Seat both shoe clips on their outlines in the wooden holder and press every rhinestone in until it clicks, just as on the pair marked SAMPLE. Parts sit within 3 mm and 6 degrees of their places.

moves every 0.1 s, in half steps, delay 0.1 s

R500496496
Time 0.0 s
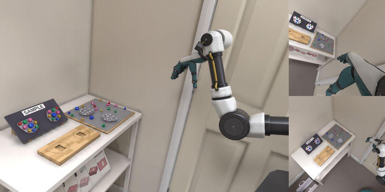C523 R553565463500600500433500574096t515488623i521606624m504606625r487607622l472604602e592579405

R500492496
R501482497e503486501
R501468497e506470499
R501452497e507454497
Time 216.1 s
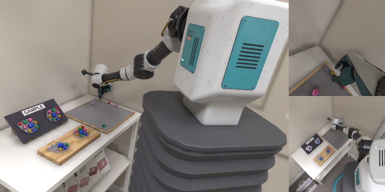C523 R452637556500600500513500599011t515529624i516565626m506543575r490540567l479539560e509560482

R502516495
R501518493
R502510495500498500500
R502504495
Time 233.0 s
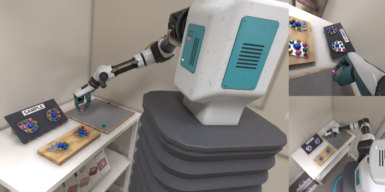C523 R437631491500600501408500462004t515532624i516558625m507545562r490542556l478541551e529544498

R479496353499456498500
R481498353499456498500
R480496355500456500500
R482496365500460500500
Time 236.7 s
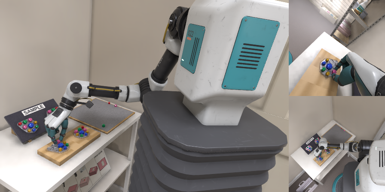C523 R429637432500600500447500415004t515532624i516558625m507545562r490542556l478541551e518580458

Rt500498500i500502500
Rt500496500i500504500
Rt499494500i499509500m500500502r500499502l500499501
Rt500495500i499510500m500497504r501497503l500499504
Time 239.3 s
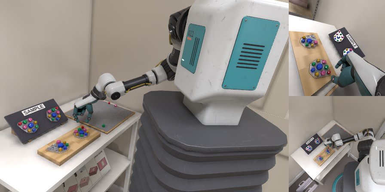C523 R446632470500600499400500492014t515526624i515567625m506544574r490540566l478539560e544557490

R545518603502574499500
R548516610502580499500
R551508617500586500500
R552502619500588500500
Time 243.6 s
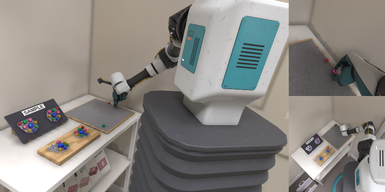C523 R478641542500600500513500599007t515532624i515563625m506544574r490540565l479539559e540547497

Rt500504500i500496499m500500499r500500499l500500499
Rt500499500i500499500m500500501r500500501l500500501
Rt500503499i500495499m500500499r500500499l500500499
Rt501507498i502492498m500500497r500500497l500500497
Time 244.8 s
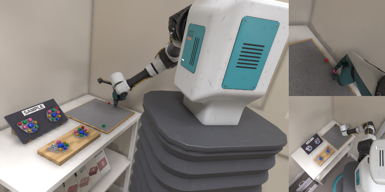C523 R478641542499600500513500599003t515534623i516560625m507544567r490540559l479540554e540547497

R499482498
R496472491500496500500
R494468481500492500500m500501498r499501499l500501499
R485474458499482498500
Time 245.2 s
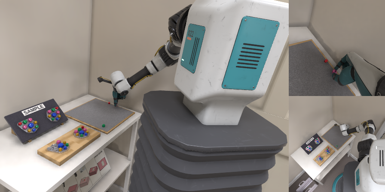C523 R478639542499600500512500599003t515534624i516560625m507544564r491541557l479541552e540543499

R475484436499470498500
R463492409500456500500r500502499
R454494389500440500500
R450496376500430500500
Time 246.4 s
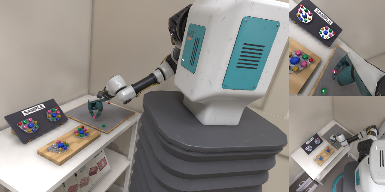C523 R456633487500600500411500545003t515534623i516560625m507545562r490543556l478542551e549552493

R464492417500424500500
R467496423500426500500
R469498426498428501500
R469498428498430501500
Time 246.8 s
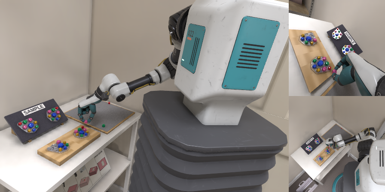C523 R448632467500600501401500487003t515534623i516560625m507545562r490543556l478542551e546557490

R469498428499428498500
R472498429499424498500
R471498427499420498500
R470498426497418499500
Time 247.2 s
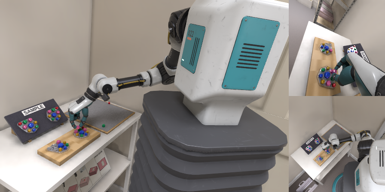C523 R443632454500600501419500441003t515534623i516560625m507545562r490543556l478542551e537564484

R470496424497416499500
R470496424499416498500
R471496427499416498500
R472496429499416498500
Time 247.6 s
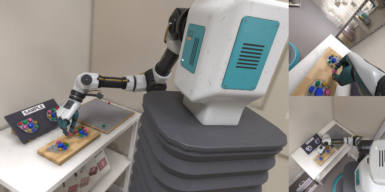C523 R437632439500600500464500407003t515534623i516560625m507545562r490543556l478542551e522574470

R475496436500422500500
R479496444500430500500
R485498456500444500500
R489498466502456499500
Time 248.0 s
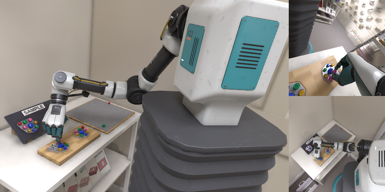C523 R432632426500600500516500401003t515534623i516560625m507545562r490543556l478542551e503578450

R495502478502472499500
R496506486500484500500
R499516494500492500500
R501520497
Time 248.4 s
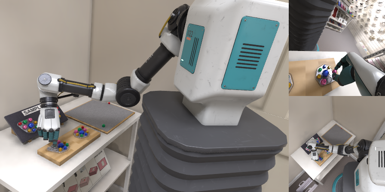C523 R430633421500600500538500408003t515534623i516560625m507545562r490543556l478542551e495577441

R504516498
hold
hold
hold
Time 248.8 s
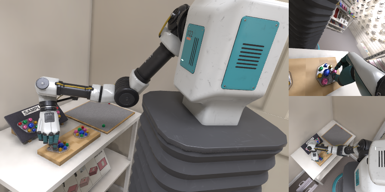C523 R430636421500600500540500408003t515534623i516560625m507545562r490543556l478542551e494576439

hold
hold
hold
R503498501t502509498i502490497
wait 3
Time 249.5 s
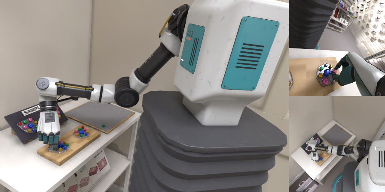C523 R430636421500600500540500408004t516534624i516560625m507545562r490543556l478542551e494577439

hold
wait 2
R501498497
R503500497
R503502497
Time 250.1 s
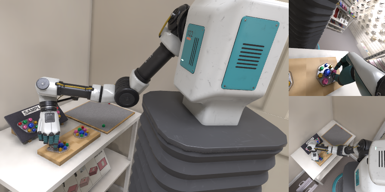C523 R430636421500600500540500408004t516534624i516559625m507545562r490543556l478542551e494577439

hold
R502500499
R501500497
hold
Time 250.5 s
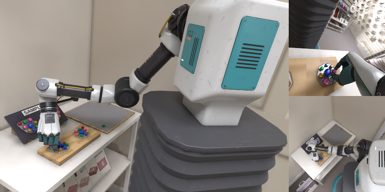C523 R430637421500600500540500408003t516534624i516559625m507545562r490543556l478542551e494577439

hold
hold
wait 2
Rt500505499i500495499
Rt499500500i500499500
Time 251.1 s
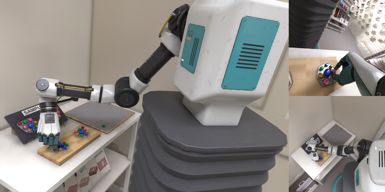C523 R430637421500600500540500408004t516534624i516559625m507545562r490543556l478542551e494577439

Rt500498500i500502500
Rt500495500i500504500
Rt500493500i500506500m500500502r500499502l500499501
Rt499492500i499505500m500499507r500496503l501497503
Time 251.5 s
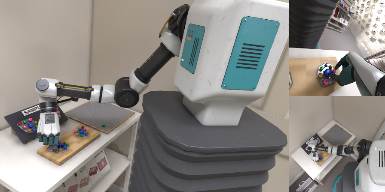C523 R430637421500600500540500408007t517532624i516563625m507545562r490543556l478541551e494577439

R502498499t499495500m499500507r500499505l501498505
Rt499499500m499500506r500499503l500499503
Rm500501503r500501505l500500502
Rm500500502l500500502
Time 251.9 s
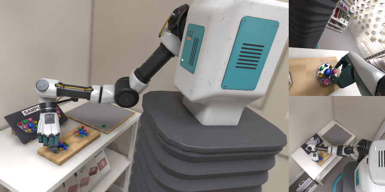C523 R430638421500600500540500408015t515526624i515567625m506544570r490541561l478539555e494577439

Rm500500502
Rm500500502r500500502l501500502
Rm500500502
R502494499l500500502
R502478499r500499501
R503462501m500499501
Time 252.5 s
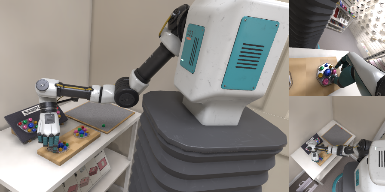C523 R430637421500600500540500408015t515526624i515567625m506544573r490541565l479539558e494577439

R508462507500502500500
R517474519
R532486541500504500500
R545492561500506500500
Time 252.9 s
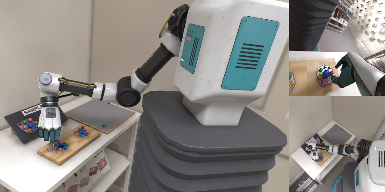C523 R430632422500600500539500408014t515526624i515567625m506543574r490540566l478539559e496577443

R561498585500508500500
R569498598500508500500
R576498608500510500500
R579496611500510500500
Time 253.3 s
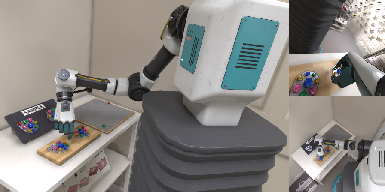C523 R441631439500600500534500406014t515526624i515567625m506543574r490540566l478539559e508576461

R580496613500510500500
R579498611500510500500
R571502604499510498500
R564508592497508499500
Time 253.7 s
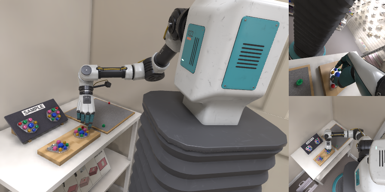C523 R457631462500600501528501404014t515526624i515567625m506543574r490540566l478539559e522559487

R552514575500508500500
R538518555500506500500
R524520533
R515518518
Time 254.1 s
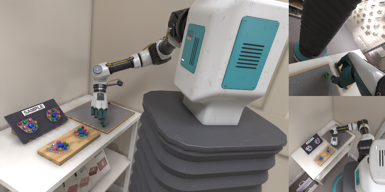C523 R468634477500600500523500403014t515526624i515567625m506543574r490540566l478539559e527545498

R507510506
hold
hold
hold
hold
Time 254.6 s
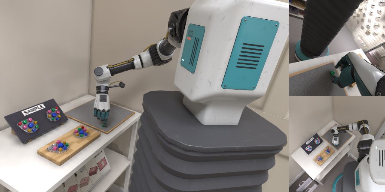C523 R469637480500600500522500403014t515526624i515567625m506543574r490540566l478539559e527546497

hold
hold
hold
R499498498
hold
R499496498
R499496498
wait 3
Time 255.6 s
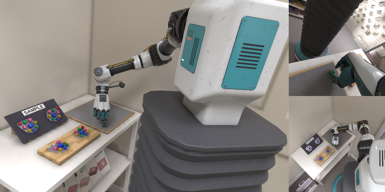C523 R469637480500600500522500403014t515526624i515567625m506543574r490540566l478539559e527546497

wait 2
R499508498
R497516497
R497518497
R498514496
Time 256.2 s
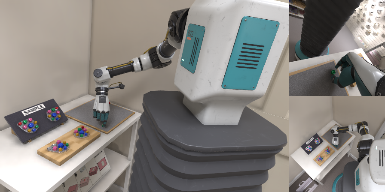C523 R469639480500600499522500403014t515526624i515567625m506543574r490540566l478539559e527549496

hold
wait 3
R501498497
Rt500504500i500495500
hold
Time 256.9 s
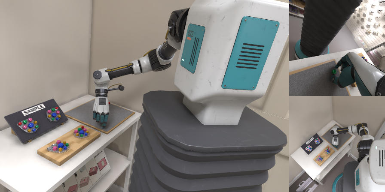C523 R469641480500600500522500403014t515526624i515567625m506543574r490540566l478539559e527552494

Rt500504500i500495500
Rt500504500i501494500
Ri501494500
Rt500503500i501494500
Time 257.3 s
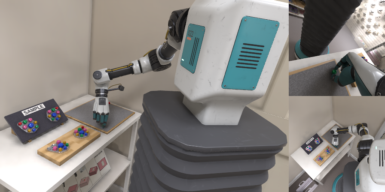C523 R469641480500600500522500403007t515531624i516561626m506543574r490540566l478539559e527552494

Rt500501500i500497499
Rt500506498i501493497m500500499r500500499l501500499
Rt501511497i502490496m500500497r500500497l501500497
Rt501512496
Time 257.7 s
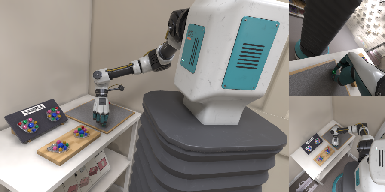C523 R469641480500600500522500403005t515531625i516559626m506543574r490540566l478539559e527552494

Ri501490497m500500497r500500497l501500497
Rm500500497r500500497l501501498
Ri501489496m500500497l501501498
Ri502488496m500500497r500500497l500500498
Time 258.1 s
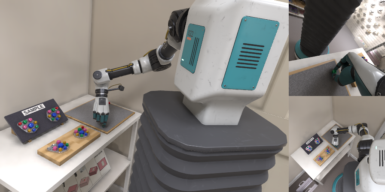C523 R469641480500600500522500403003t516533624i516559626m506543570r490540562l479539555e527552494

hold
R499496498m500500497r500501497l500500498
R500488500
R499478498m500500497
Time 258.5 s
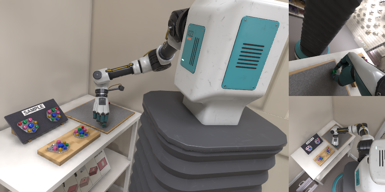C523 R469641480500600500522500403003t516533624i516558625m507544566r491541558l479540553e527552494

R493472490500502500500r499501498l500501499
R482468475500504500500
R468468458500504500500m500501499r499501499l500501499
R453468440500504500500
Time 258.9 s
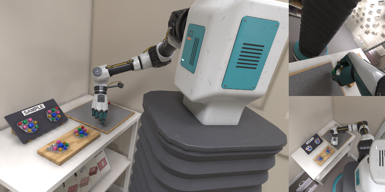C523 R467636477500600500521500402003t516533624i516558625m507544564r490542556l479541551e527548496

R438472421500506500500
R427476408500508500500
R420486398500510500500
R416492393500510500500
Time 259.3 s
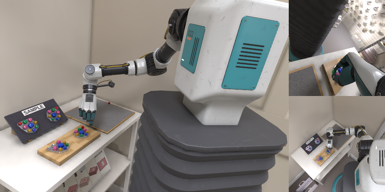C523 R454631462500600500516500401004t516533624i516558625m507545563r490542556l478541551e523557490

R416496393500510500500
R416496393501510502500
R422498401503508501500
R432498413503506501500
